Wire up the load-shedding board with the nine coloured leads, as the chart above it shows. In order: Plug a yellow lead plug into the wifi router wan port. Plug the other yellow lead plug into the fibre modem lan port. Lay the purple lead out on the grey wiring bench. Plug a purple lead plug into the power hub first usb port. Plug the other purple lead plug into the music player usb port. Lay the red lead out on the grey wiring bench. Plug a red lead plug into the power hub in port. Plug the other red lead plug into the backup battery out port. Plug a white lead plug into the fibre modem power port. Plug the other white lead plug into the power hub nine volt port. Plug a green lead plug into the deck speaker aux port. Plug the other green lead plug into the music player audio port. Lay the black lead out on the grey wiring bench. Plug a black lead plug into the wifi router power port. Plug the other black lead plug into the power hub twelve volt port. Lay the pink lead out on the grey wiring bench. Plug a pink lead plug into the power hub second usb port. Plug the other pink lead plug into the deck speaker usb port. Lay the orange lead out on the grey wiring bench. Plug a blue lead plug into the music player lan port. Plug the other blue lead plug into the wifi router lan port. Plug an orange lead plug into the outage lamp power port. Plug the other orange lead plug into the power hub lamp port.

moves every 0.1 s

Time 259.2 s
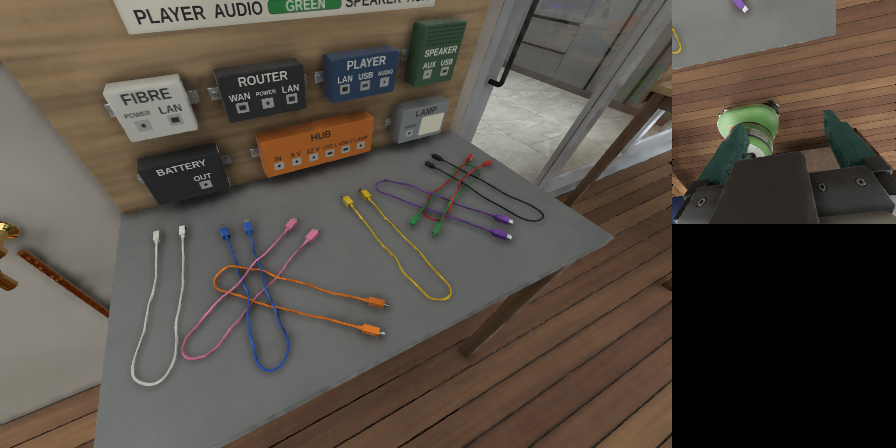C547 R631546308500600500591500541094e649502225 E475547

hold
R500498500
R500493500e500494500
R500487500e500487500
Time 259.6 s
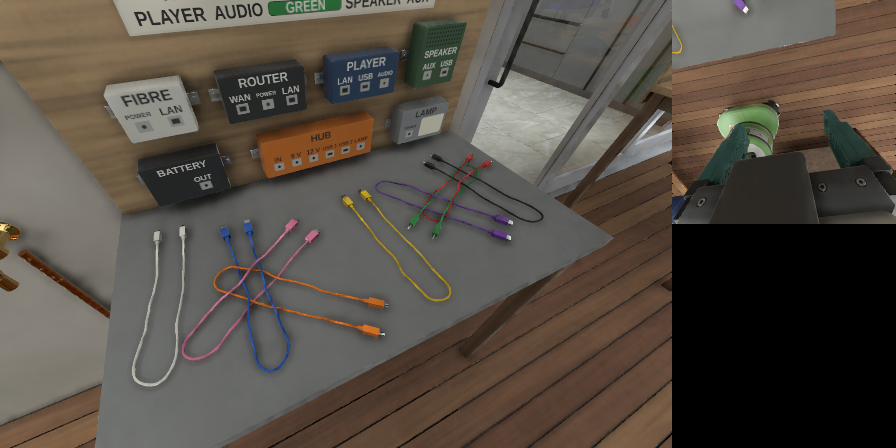C547 R631545308500600500591500541094e649503225 E475547

R500481500e500481500
R500477500e500478500
R500473500e499476500
R500476500e500479500
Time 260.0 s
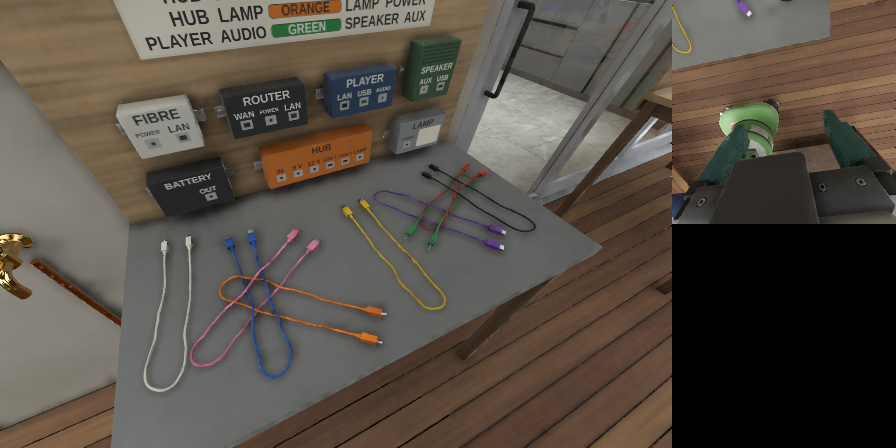C547 R632544308500600500591500541094e649502225 E475547

R500478500e500479500
R500478500e500478500
R500478500e500478500
R500478500e500478500
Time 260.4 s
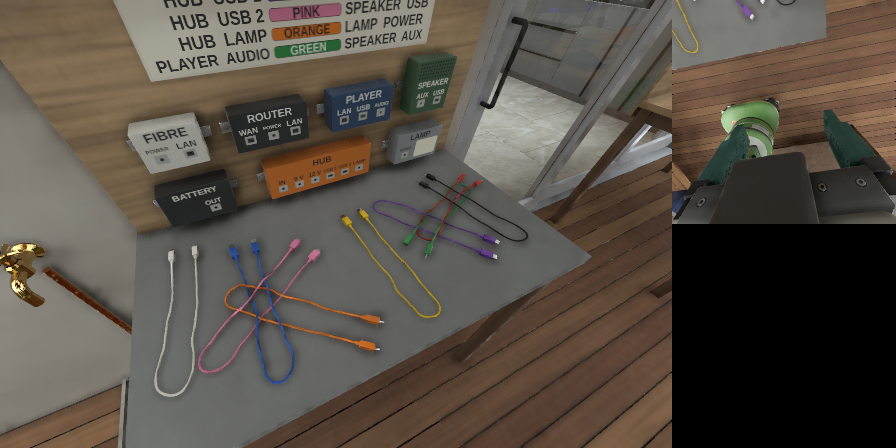C547 R632544308500600500591500541094e649501225 E475547

R500479500e500479500
R500480499e500480500
R500481499e500480500
R500479500e500479500
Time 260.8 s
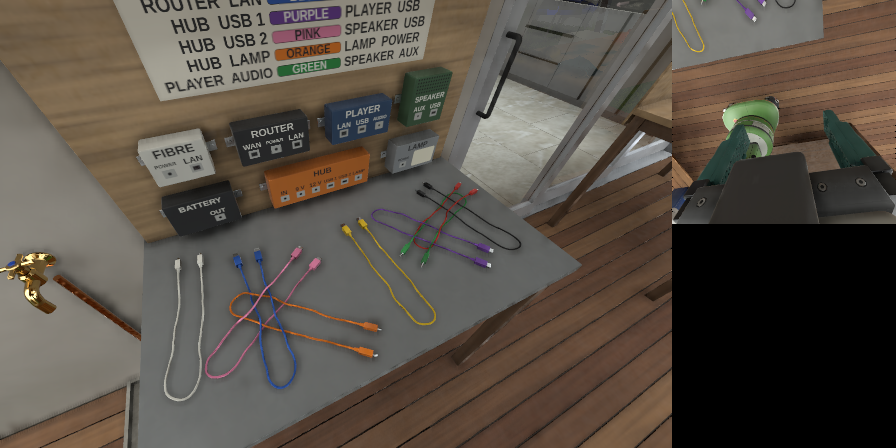C547 R632544308500600500591500541094e649502225 E475547

R500478500e500479500
R499479500e500480500
R499481500e500481500
R500482500e500481500
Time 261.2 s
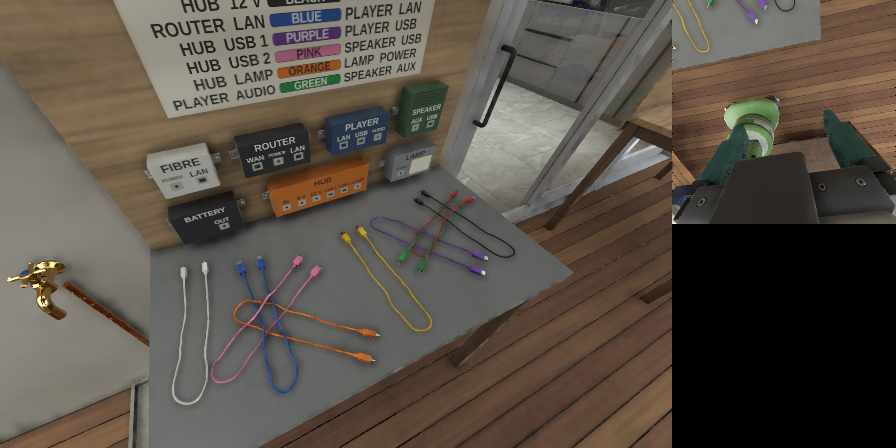C547 R631544308500600500591500541094e649502225 E475547

R500485500e501483500
R500491500e501487499
Re501495499
hold
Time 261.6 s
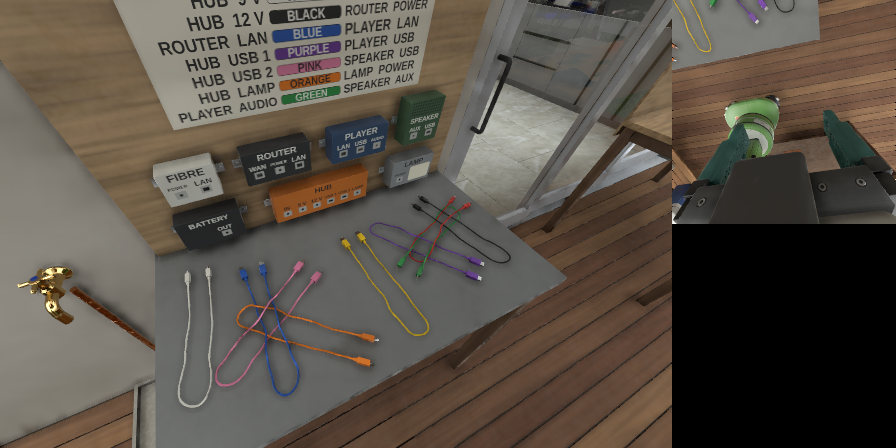C547 R631546308500600500591500541094e649502225 E475547

hold
hold
hold
B505498500
B514494499
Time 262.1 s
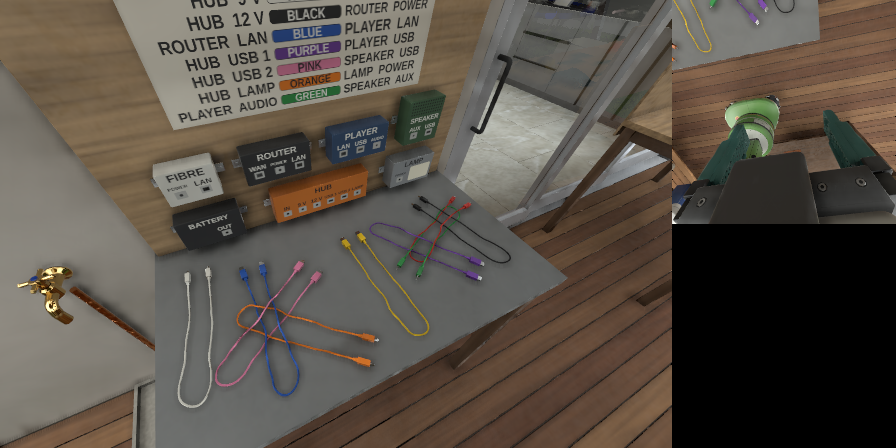C547 R631546308500600500591500541094e649502226 E475547

B522491499
B527489499
B528488499
B525490499
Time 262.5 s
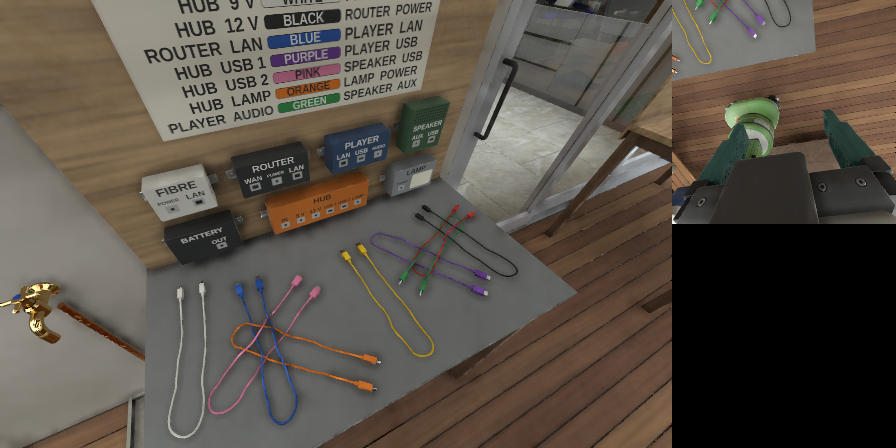C547 R631546308500600500591500541094e649502225 E475547

R500499499 B516493499
hold
hold
hold
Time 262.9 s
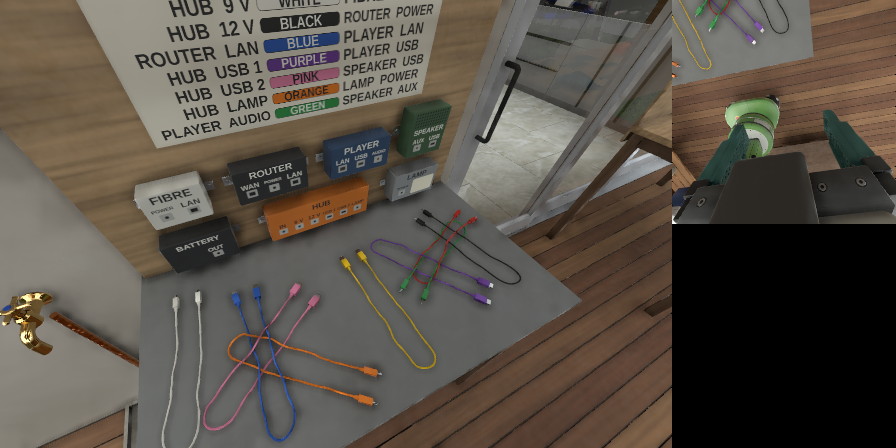C547 R631546308500600500591500541094e649502225 E475547

hold
hold
hold
hold
E502494
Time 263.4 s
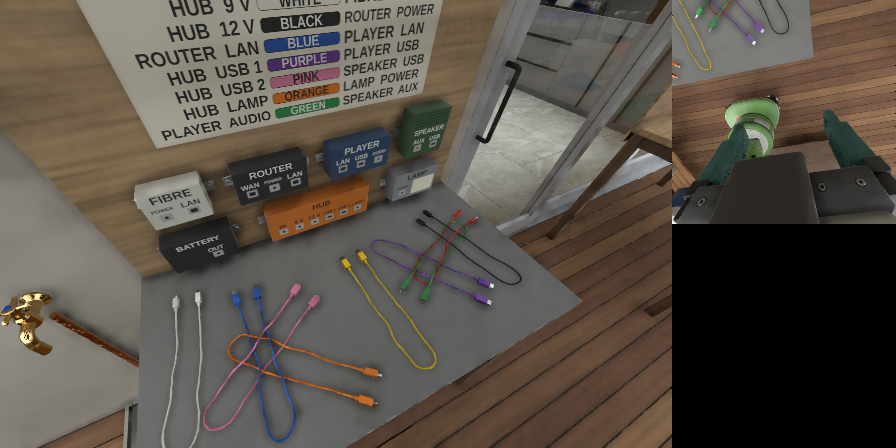C547 R631546308500600500591500541094e649502225 E475547

E511474
E523446
E532426
E531426
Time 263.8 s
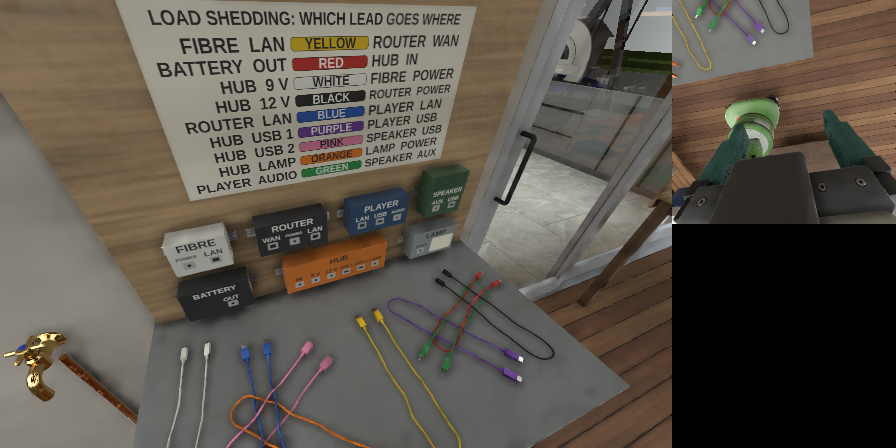C534 R638551293500600500595500533094e648507209 E481534

E522448
hold
hold
hold
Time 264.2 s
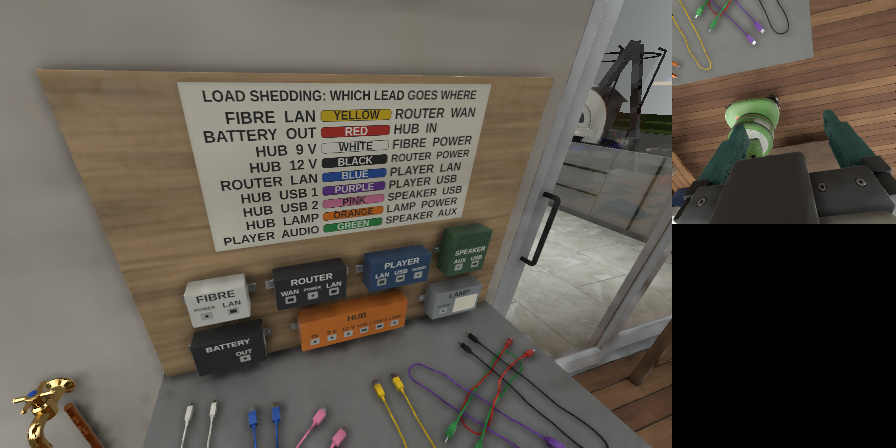C526 R642554284500600500596500527094e647511200 E484526

hold
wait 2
R493508509500500500460
R486517520500500500460
R480525529501500500460
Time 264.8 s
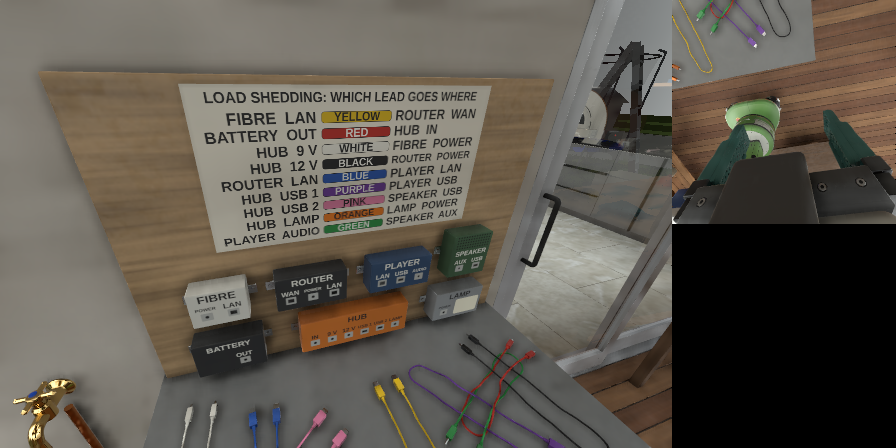C526 R639558288500600500596500527093e648512204 E484526

R477529532503500501500e505514527
R475531534506500502460e504517526
R475531535509500502462
R475531535511500503500
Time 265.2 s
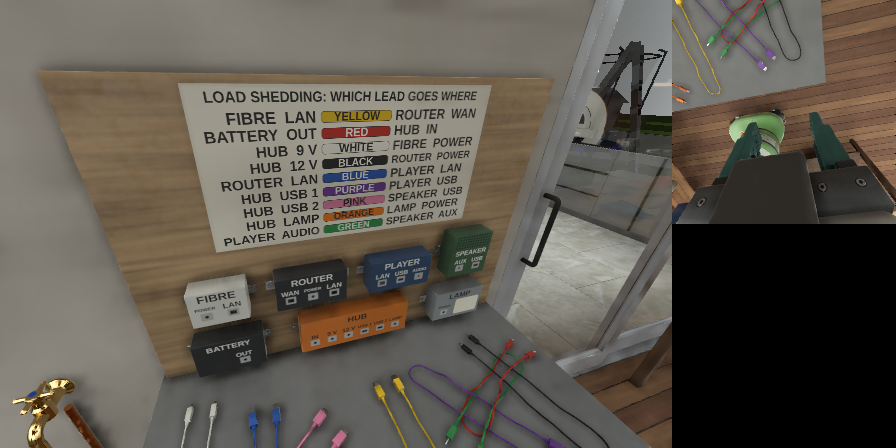C526 R629570302498600507596500527057e650519214 E484526

R475531535513499504500
R475532536514500504500
R474532536515500504500
R474531536515500504500
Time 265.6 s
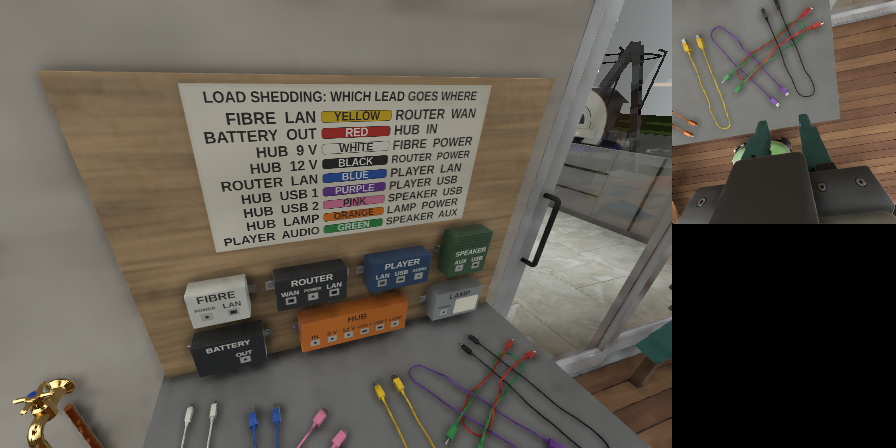C526 R619584317493596525596500527037e651535221 E484526

R475531535515500504500e498536510
R475531535514500504500
R476530534513500504500
R477529533512500503500
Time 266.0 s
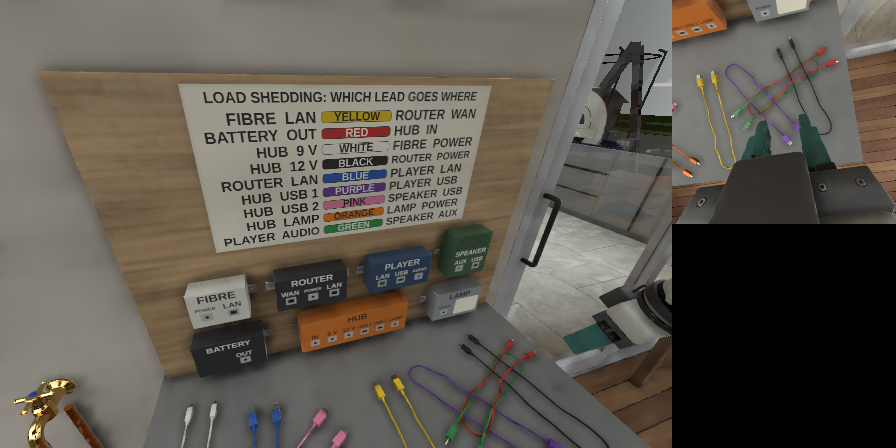C526 R608597332487589543596501528037e649550227 E484526

R479526530510500502500
R483521525507500502500
R488516519504500501500
R494509510
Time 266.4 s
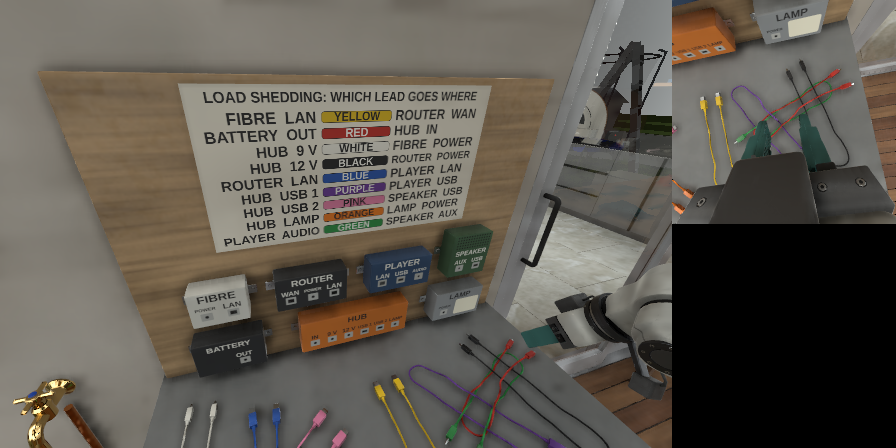C526 R601606342485584551596501528037e645563234 E484526

R498503503501500500500
hold
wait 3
R500499500
hold
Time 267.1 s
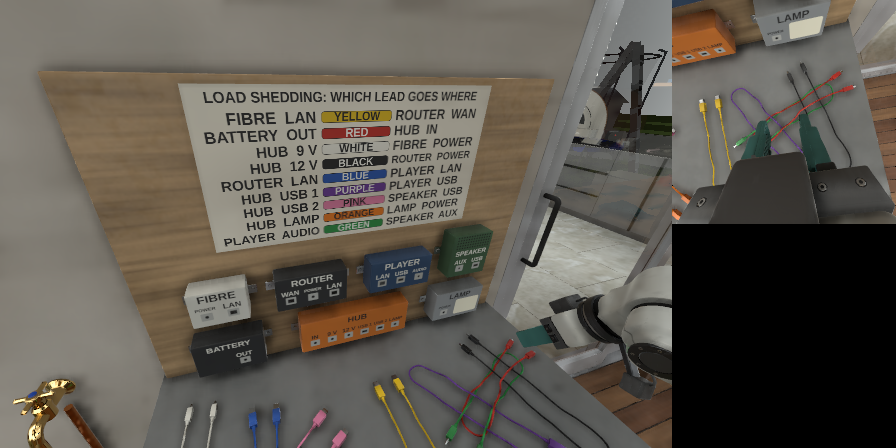C526 R600607343485584552596500528037e645564234 E484526

hold
R500499500
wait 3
E500508
E502532
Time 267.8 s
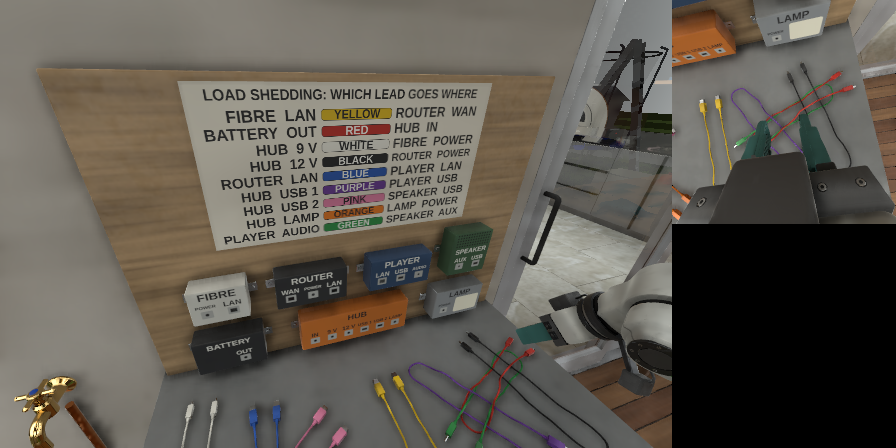C527 R600606343485584552596500528037e645563235 E484527

E504564
E506591
E507601
E506589
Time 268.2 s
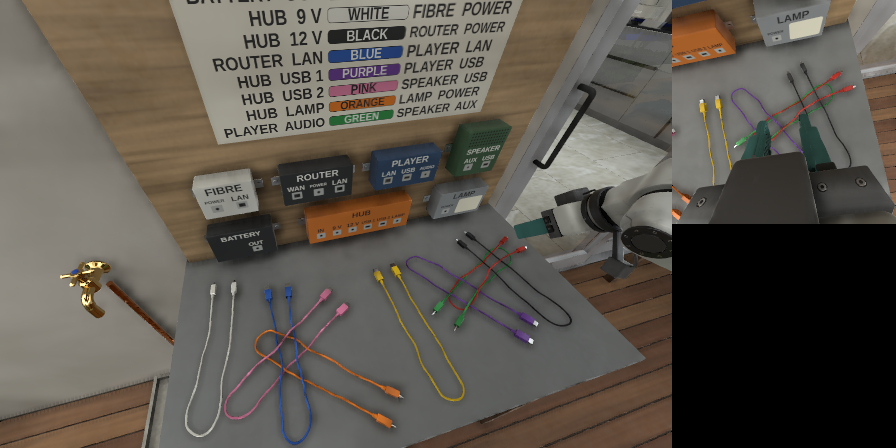C548 R603598345486584553597500525037e645555235 E485548

E504559
hold
hold
hold
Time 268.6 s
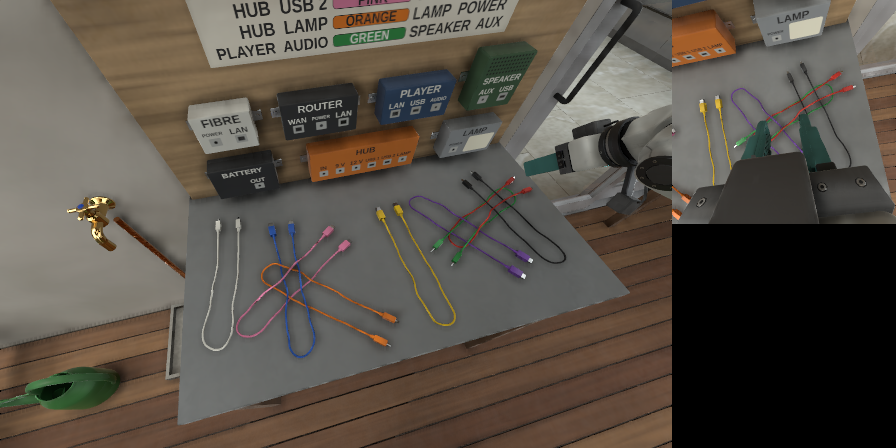C557 R605595346487584553597500524037e645552236 E486557

hold
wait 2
R486506503500500500495e497503508
R471513506e493509516
R458519508
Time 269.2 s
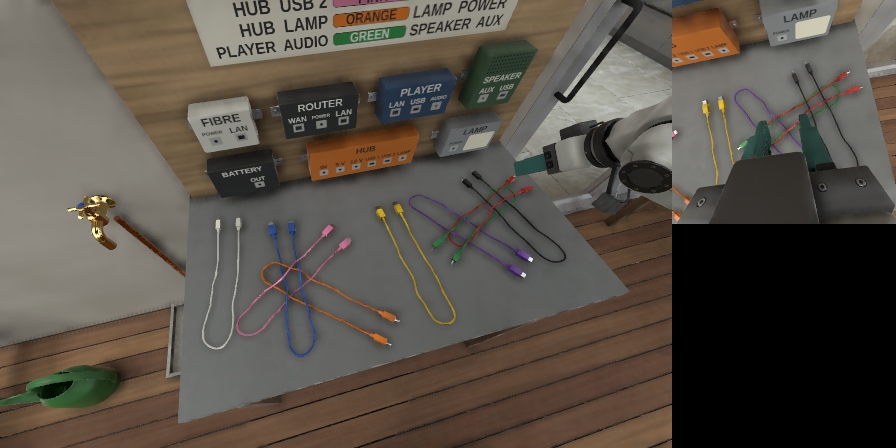C557 R599598348487584553597500524037e643553239 E486557

R454521509
R451523510500499500500
R451524510
R452525509500498500500e477521527
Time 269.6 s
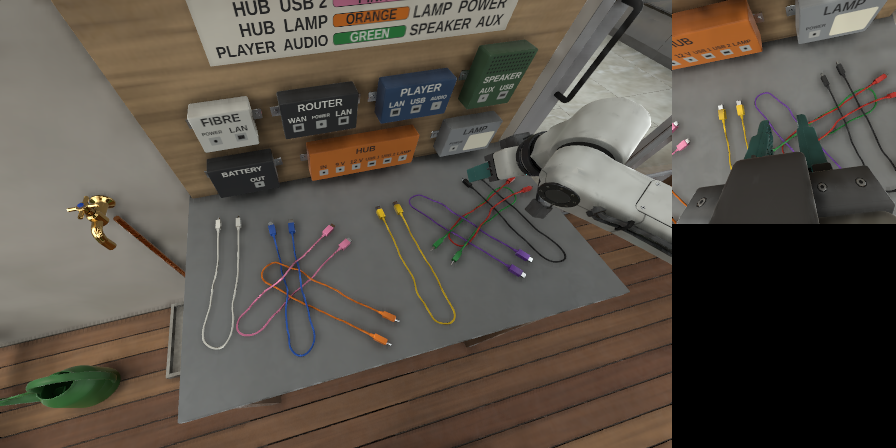C557 R579607352486584552597500525032e635563251 E486557

R452526508e476520526
R453527509501498500500e474520524
R454530509e472522522
R459531508500499500500
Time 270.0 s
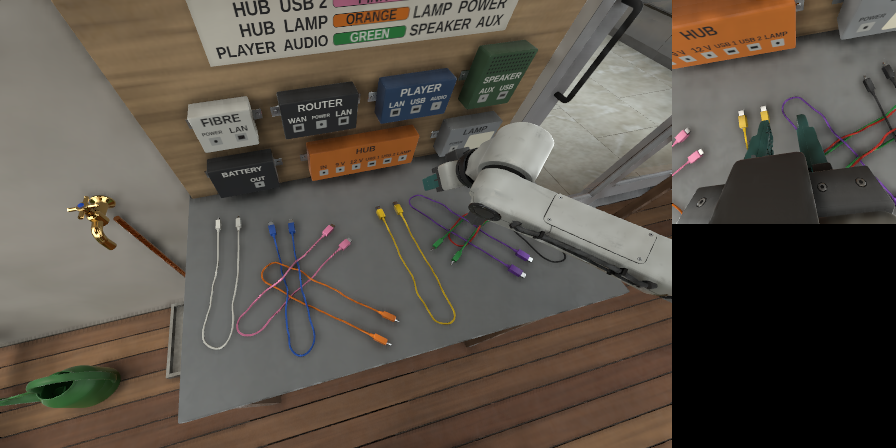C557 R559619356485584552596500528032e625572261 E486557

R465532506500499500500
R476529504
R485524502501499500500
R494514501
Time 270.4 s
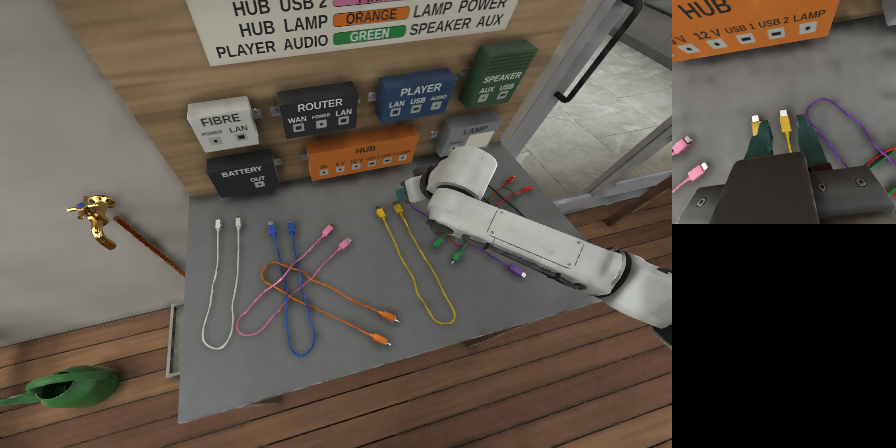C557 R548631358484584552596500529032e616579265 E486557

R498505500
R500500500500500500500
hold
hold
R500509500500500500497
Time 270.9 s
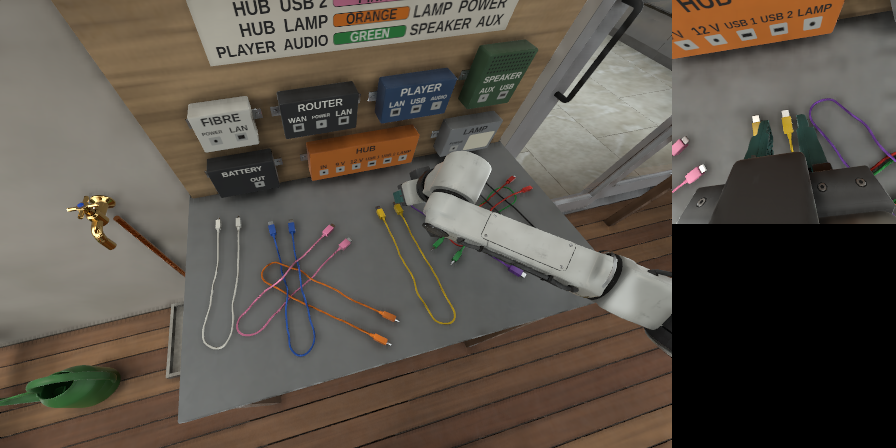C557 R548633358484584552596500529032e615580265 E486557

R500520501500499500500e496505498
R500527500e495507498
R500526500500499500500
R499523500
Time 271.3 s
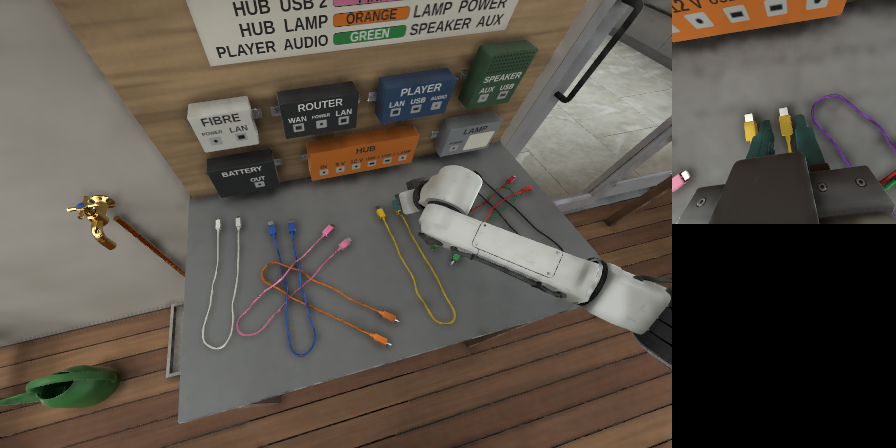C557 R548642358484584552595500530029e613583264 E486557

R500518500
R501510499
hold
hold
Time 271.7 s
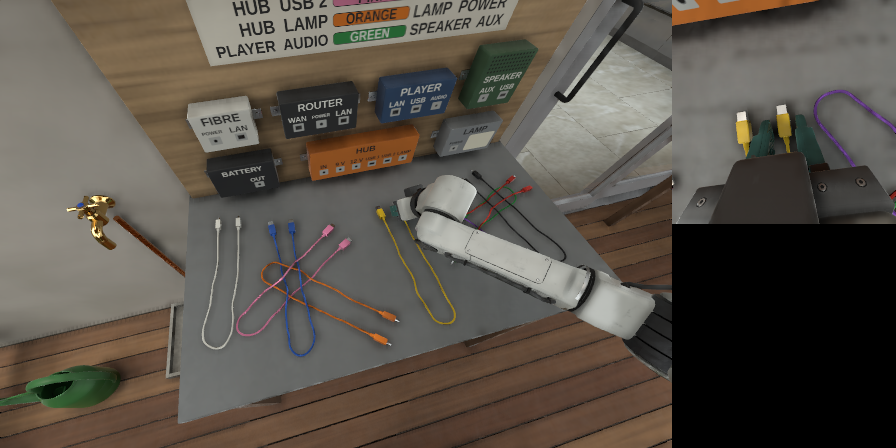C557 R548647358483584552595500530029e611585263 E486557

R500500500500500500471
hold
hold
hold
hold
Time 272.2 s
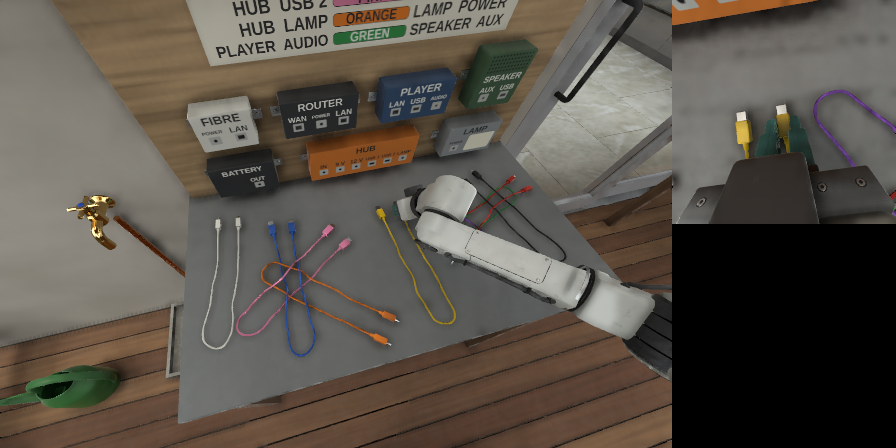C557 R548647358483584552595500530015e611585263 E486557

hold
hold
hold
R498485499
R496469498
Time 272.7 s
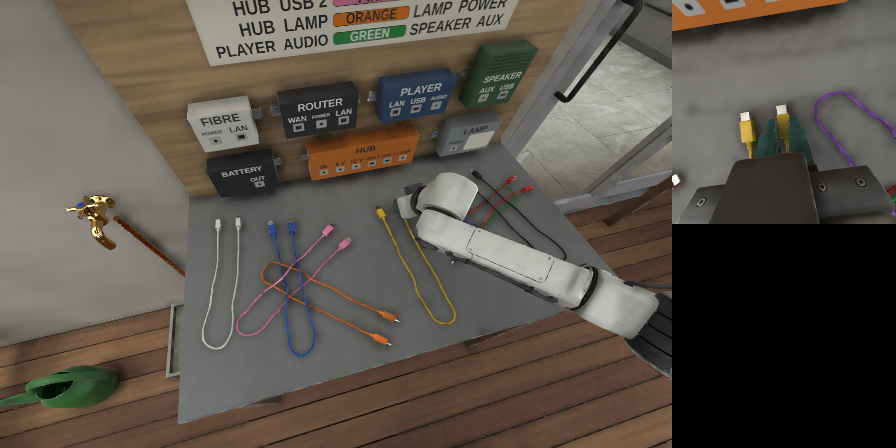C557 R547645358483584552595500531015e611585263 E486557

R491457494e509485507
R484454490500501500500e506485510
R477455488e500488513
R471459487500501500500e494491516
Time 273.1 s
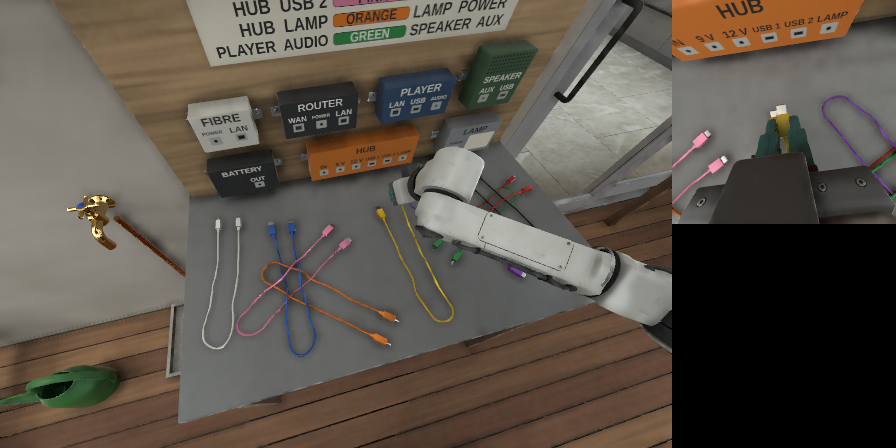C557 R540625354484584552596500529015e614579267 E486557

R465463486500501500500e488493520
R462466485500501500500e483494522
R460469485500501500500e478495523
R458472485500502500500e474495525
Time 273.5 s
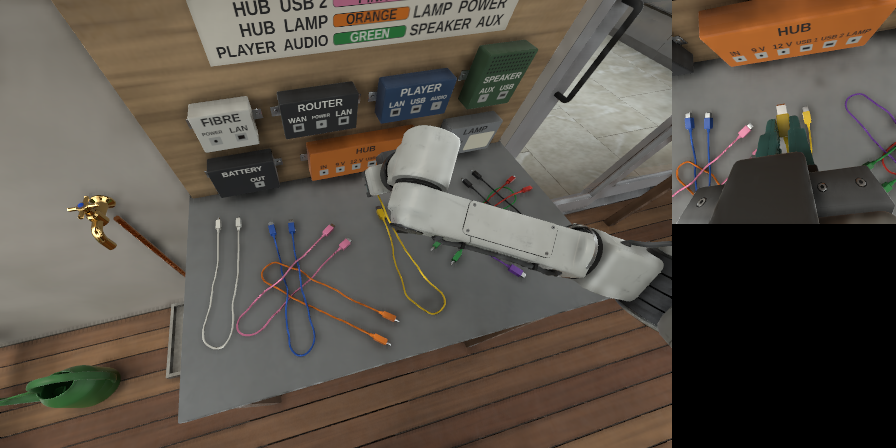C557 R524611348485584553596500528015e608577275 E486557

R455474486e469495527
R454475490500501500500e465493528
R454476498500501500500e461489529
R455478506500501500500e459485529
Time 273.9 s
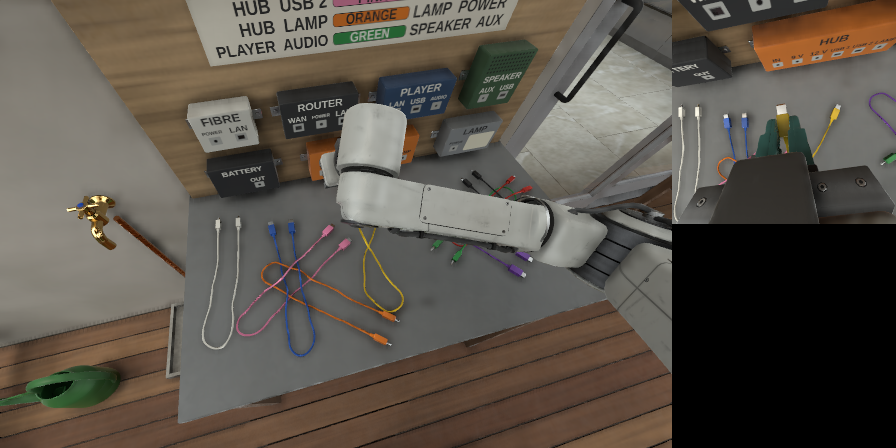C557 R507602345486584553597500526015e593573287 E486557

R458481518500501500500e459482527
R462484529500501500500e461481524
R469489537e466481520
R477493539e472483515
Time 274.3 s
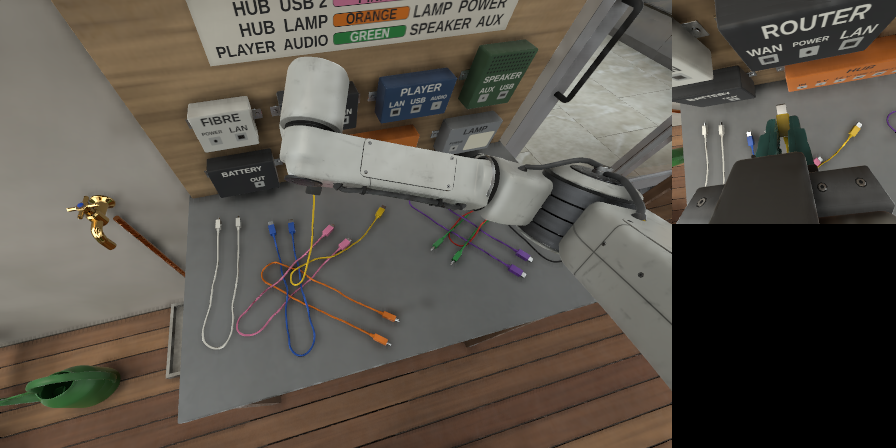C557 R489595358487584552597499524015e577565298 E486557

R486496535e480486510
R492498528e487489507
R497499516
hold
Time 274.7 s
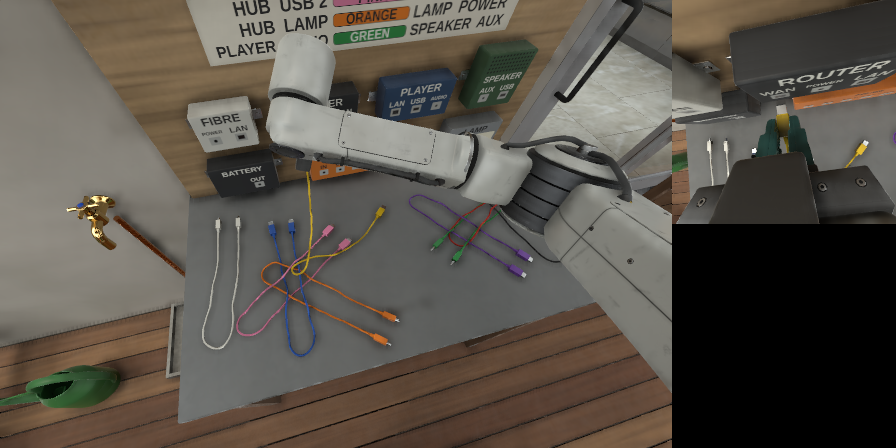C557 R486594367487584553597500525015e570561301 E486557

hold
R501500500500501500500
hold
hold
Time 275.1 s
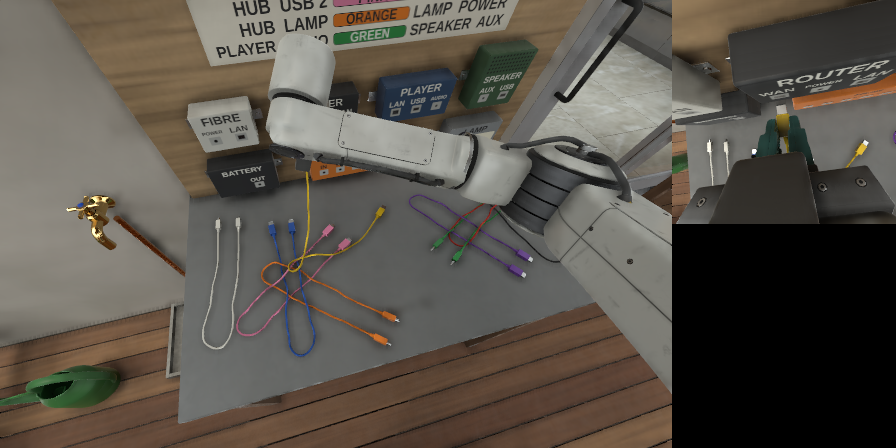C557 R486594367487584553597500524015e570561301 E486557

hold
hold
hold
R499500503
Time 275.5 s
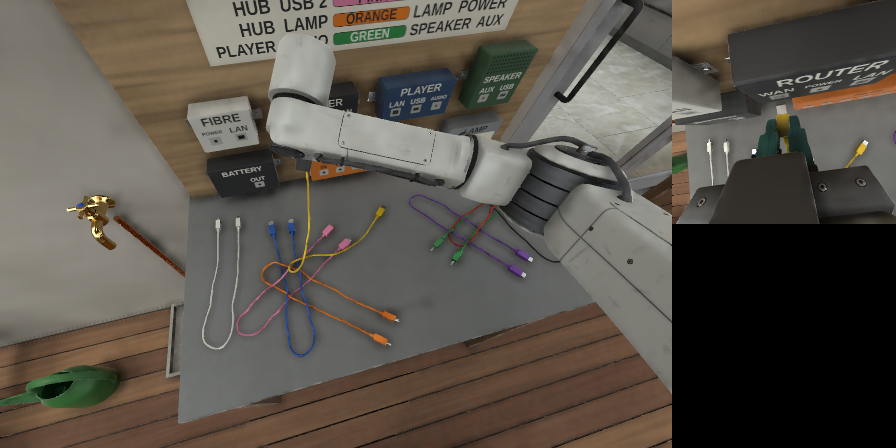C557 R486594367487584553597500524015e570561301 E486557

R498499506
R498499507
R498499507
R498499507
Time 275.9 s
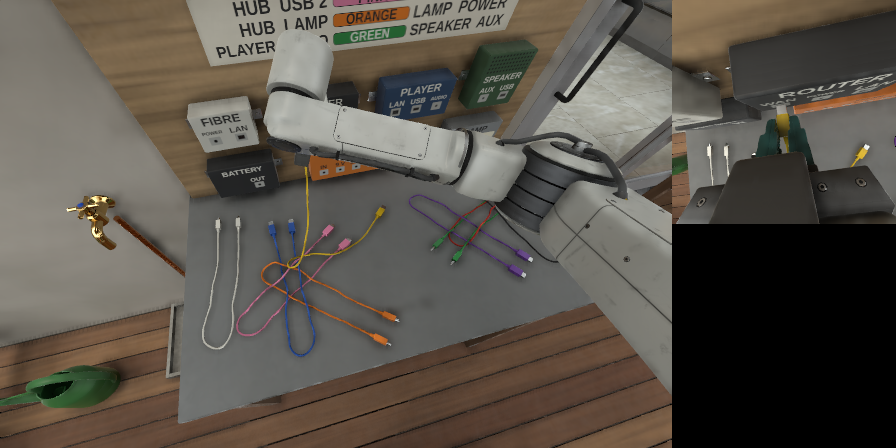C557 R485595370487584553597500524015e568560302 E486557

R498499507
R498499508
R498499509
R498499510
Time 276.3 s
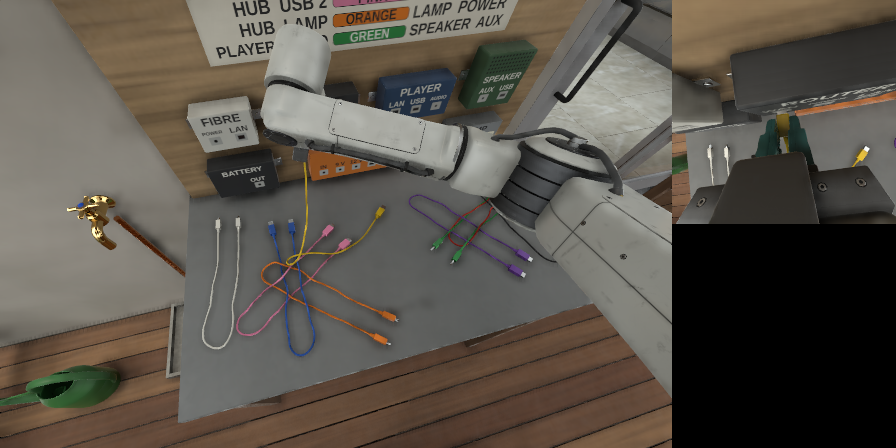C557 R485595373488585552597500524015e567559303 E486557

R498499512
hold
R498499508
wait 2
R500499504
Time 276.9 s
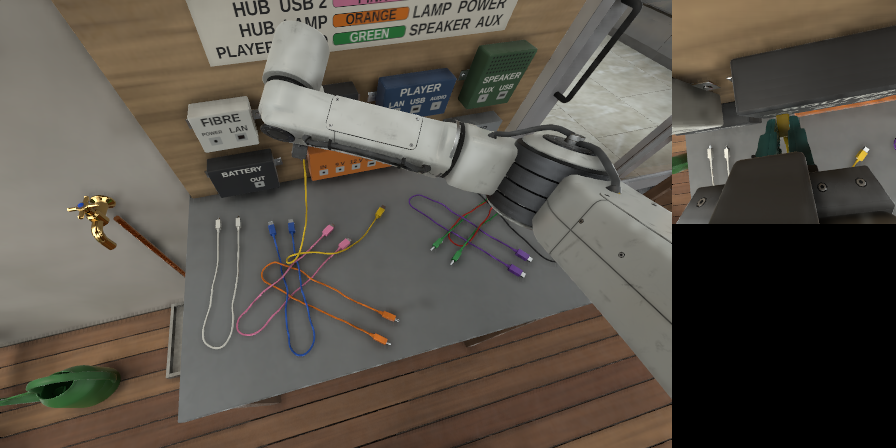C557 R485595373488585551597499524015e565558303 E486557

R501499500
R501499499
hold
hold
R500499499500500500515
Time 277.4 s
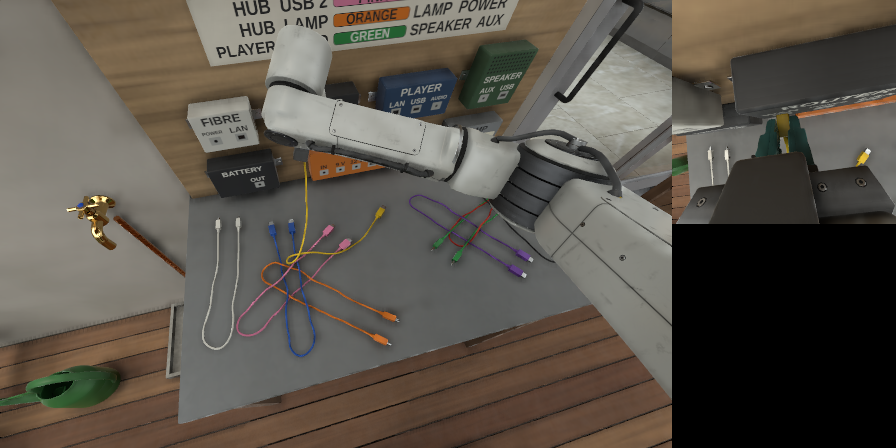C557 R485595373487584553597500524015e567559302 E486557

hold
hold
hold
hold
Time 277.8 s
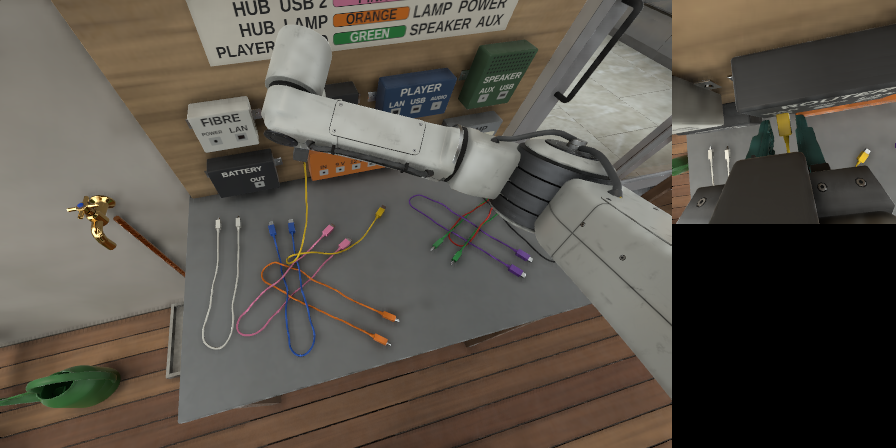C557 R485594373487584553597500524030e567559302 E486557

hold
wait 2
R503488490e508495501
R506476477500500500503
R510473464500502500500
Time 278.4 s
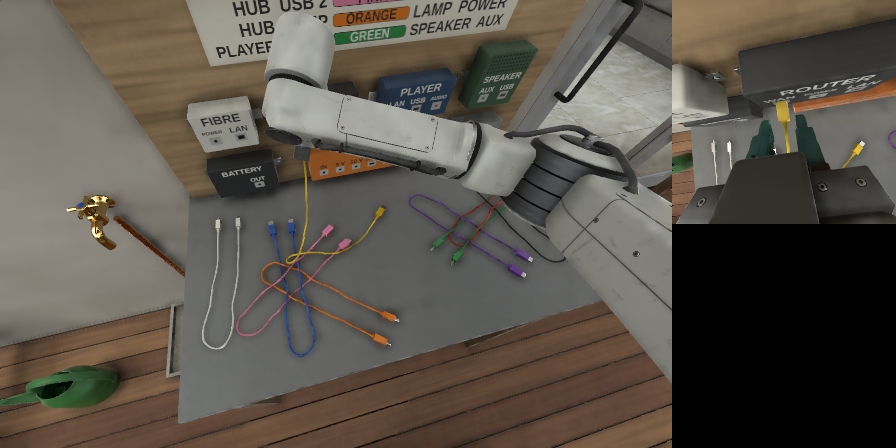C557 R486588367487584553597500524030e569558302 E486557

R512481455500504500500e517505495
R518494452500508500500e517512492
R525506455500512500500e516520488
R534520466499516500500e518526484
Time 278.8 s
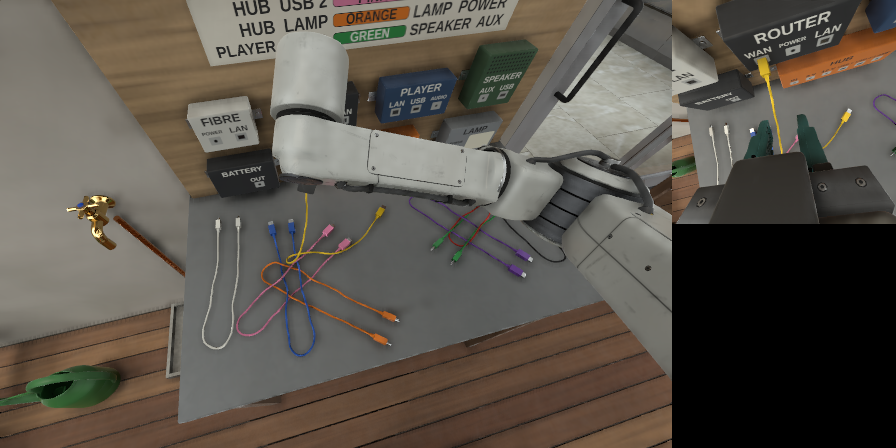C557 R493586350492584554599500514033e577563299 E486557

R541529480499518500500e521527480
R545534493500519500500e521526479
R545536500500519499500e519524479
R544537506499520499500e516522480
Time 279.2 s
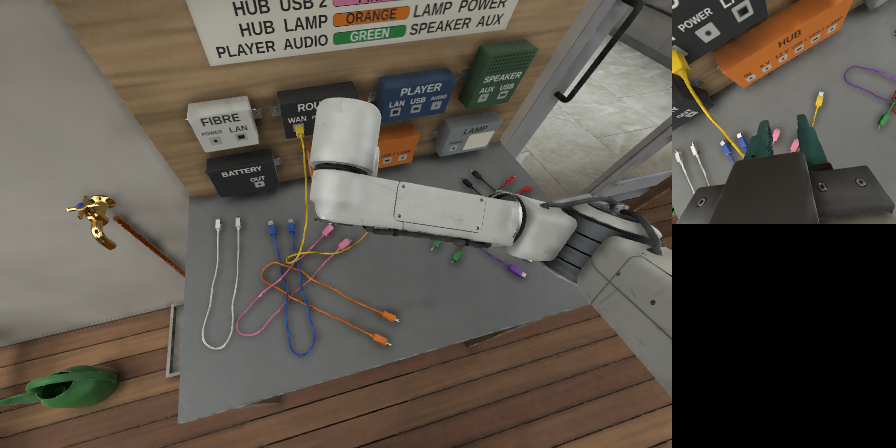C557 R513601345509584554599500484033e586574290 E486557

R541537510500520500500e512519481
R538538514500519500500e509516484
R534540517500517500500e504514487
R529541518500515500500e500512490
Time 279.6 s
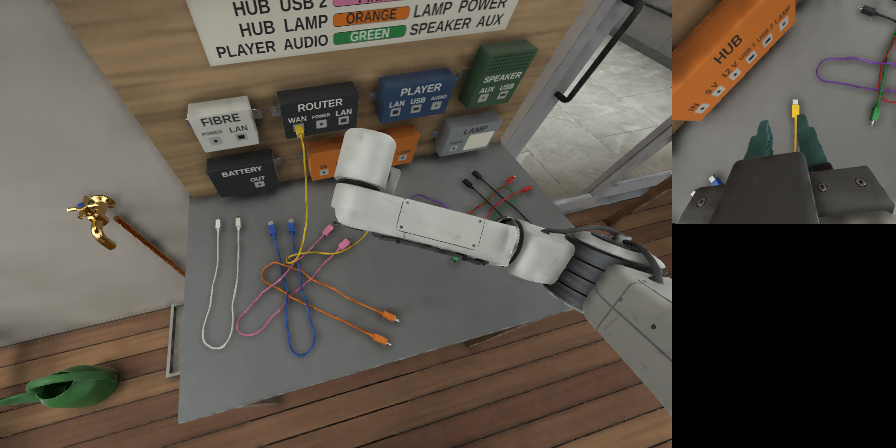C557 R527616351521584550592500461033e589581283 E486557

R523541516500513500500e496511492
R515536511500508500500e495510493
R507528506500504500500e495508495
R502516502
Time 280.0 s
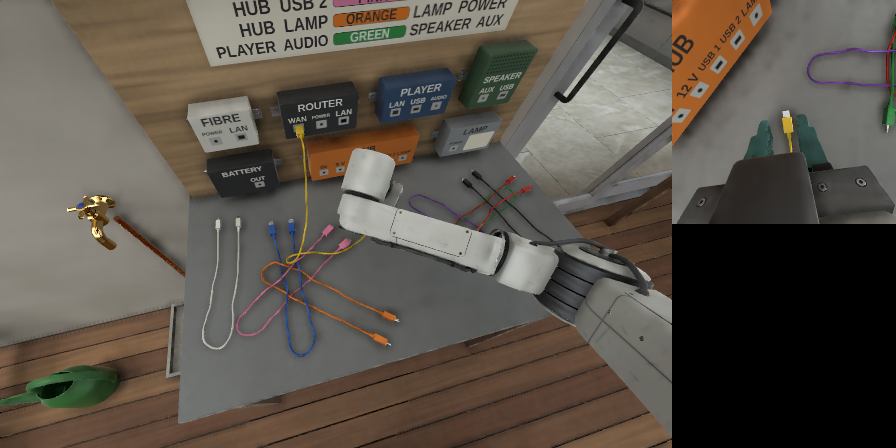C557 R534631356528584546586500449033e588585280 E486557

hold
R500500499501500500500
hold
R500499500
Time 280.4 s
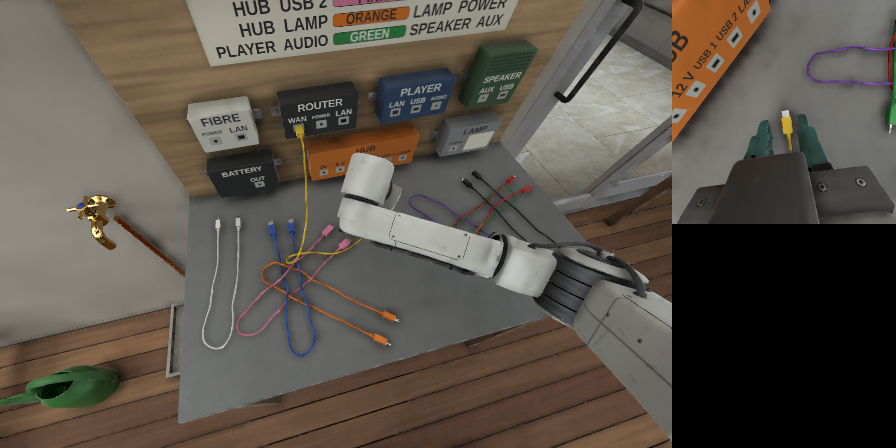C557 R534633355528584547586500448033e588586280 E486557

hold
hold
R499499500
hold
hold
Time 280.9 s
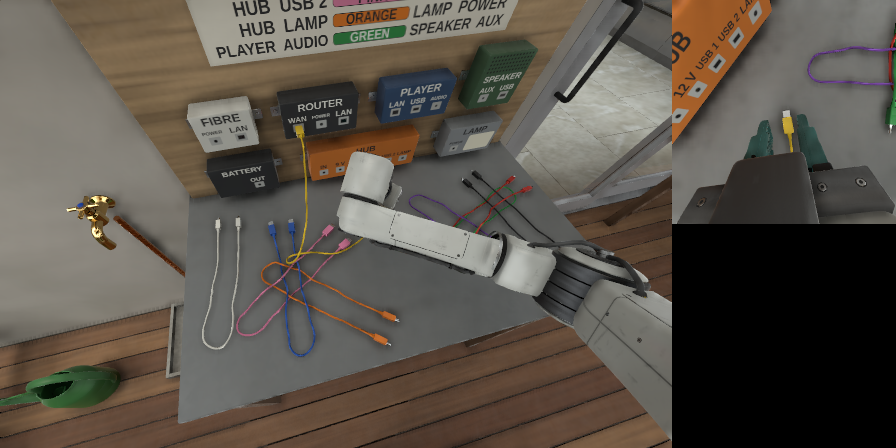C557 R534632356528584547586500449033e587586280 E486557

hold
R500510500500501500497
R501520500
R501527500500501500500
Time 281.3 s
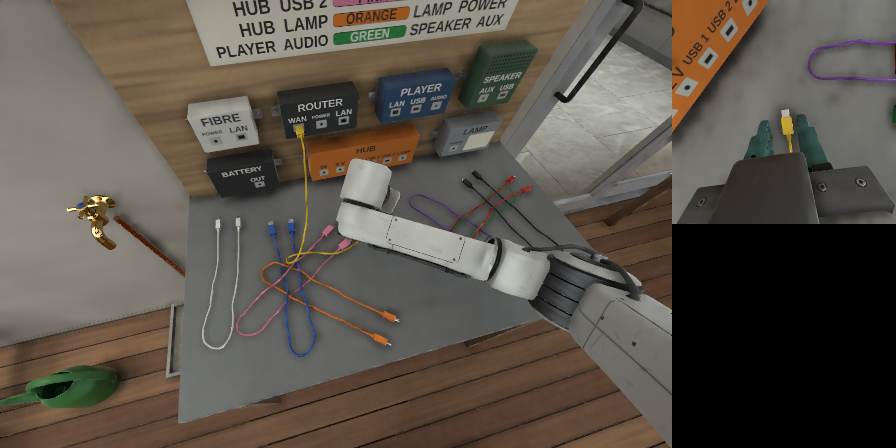C557 R534636356528584546585500448033e586587279 E486557

R500527500500501500500e495505497
R500524500
R500518500
R500510499
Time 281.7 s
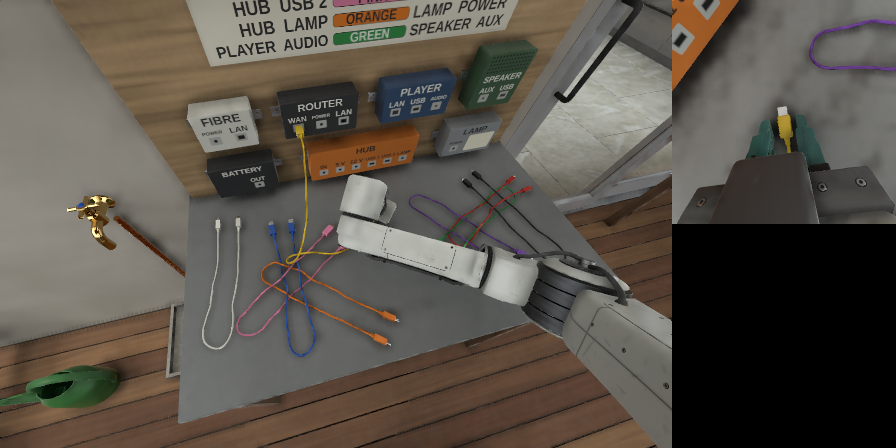C557 R534646356529584546585500447030e584589278 E486557

hold
hold
R500499500500500500470
hold
hold
